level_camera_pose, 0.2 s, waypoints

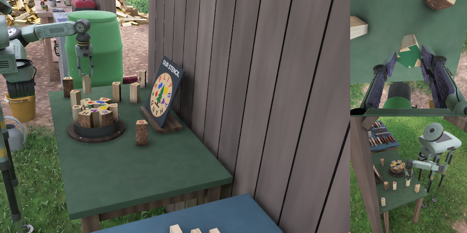R -462 601 1724, 0 100 0, -95 0 -32, 44. Base. Camera 775, 2 44 90, 100 -4 0
R385650681500600500405500468044 B500500500

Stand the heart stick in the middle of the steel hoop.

R388642673500600500421500439038
